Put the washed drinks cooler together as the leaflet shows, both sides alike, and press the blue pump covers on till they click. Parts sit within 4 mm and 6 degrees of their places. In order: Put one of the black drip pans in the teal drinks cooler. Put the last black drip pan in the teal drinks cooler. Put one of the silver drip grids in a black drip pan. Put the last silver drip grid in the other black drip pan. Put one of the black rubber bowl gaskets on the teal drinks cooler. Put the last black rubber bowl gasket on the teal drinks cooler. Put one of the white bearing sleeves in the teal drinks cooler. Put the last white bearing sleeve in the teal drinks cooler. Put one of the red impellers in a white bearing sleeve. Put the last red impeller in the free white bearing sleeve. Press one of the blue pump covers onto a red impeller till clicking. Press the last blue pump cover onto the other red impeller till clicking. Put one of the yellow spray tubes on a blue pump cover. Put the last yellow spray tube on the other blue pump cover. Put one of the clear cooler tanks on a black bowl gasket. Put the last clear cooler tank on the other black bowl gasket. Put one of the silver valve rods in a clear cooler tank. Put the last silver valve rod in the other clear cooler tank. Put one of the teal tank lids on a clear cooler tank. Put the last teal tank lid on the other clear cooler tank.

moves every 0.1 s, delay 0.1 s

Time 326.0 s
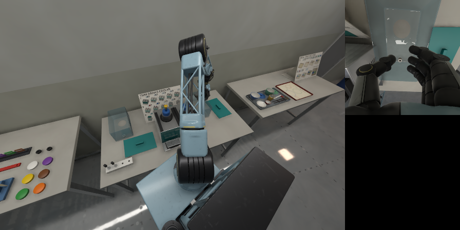C551 R569700467500600500594500535027t500473675i530523677m500523677r470523677e521557391

R499506499t500499501m500502501
R497516498500501500500
R497529497500502500500
R498540498
R500543499
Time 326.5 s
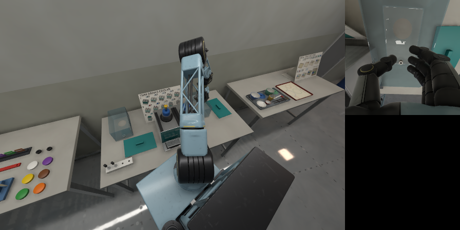C551 R568709466500600500594500533029t500473676i530525678m500525678r470525678e522561393

R500539500
R500530500
R499523500
R500514500
hold
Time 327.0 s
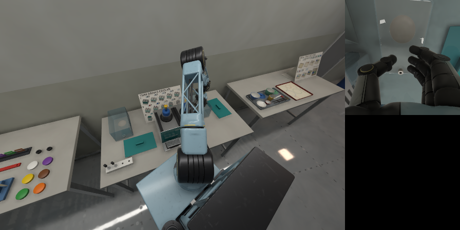C551 R568728466500600500594500533029t500473676i530525678m500525678r470526678e525574400

hold
hold
R500500500
Rt500481500i500511500m500511500r500511500
hold
Rt500483500i500512500m500511500r500511500
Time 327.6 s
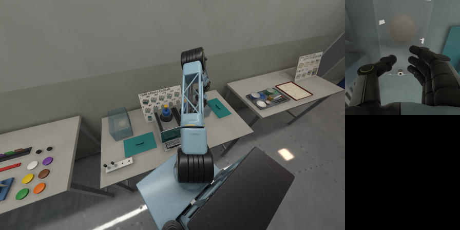C551 R568728466500600500594500533034t500470676i530527678m500527678r470528678e525573400

Ri500508500m500508500r500508500
Rt500493500i500509500m500507500r500508500
Rt500489499i500513500m500511499r500513500
Rt500484498i500514500m500511499
Rt500481498i500514500m500511499r500513500
Rm500512500
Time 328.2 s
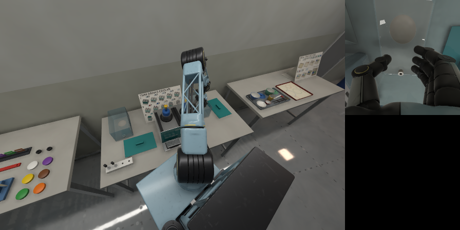C551 R568728466499600500594501533055t500458676i530537678m500536678r470538678e525574400

Rm500513500r500511499
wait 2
R500494500
R500487500
R500481500
R500479499
R500485499
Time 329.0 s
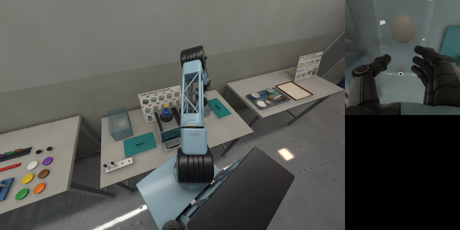C551 R568724466500600500594500533057t500457677i530538679m500538678r470537678e524571399

R499492500
R499497500
hold
hold
R501483494
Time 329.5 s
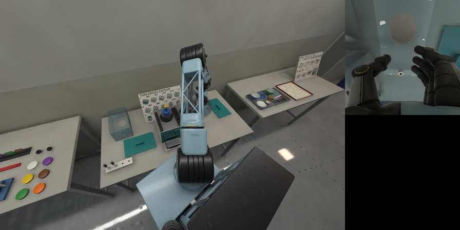C551 R568720466500600500594500533057t500457677i530538679m500538678r470537678e523568397

R502468487
R503455482
R502451479
R502449478
R502449477
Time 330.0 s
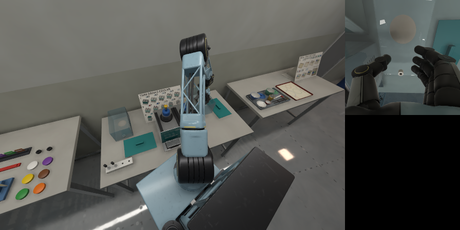C551 R569701458500600501594500533057t500457677i530538679m500538678r470537678e522550386

R501449477
R499449477
R496450476e488467468
R494450475
R492451474
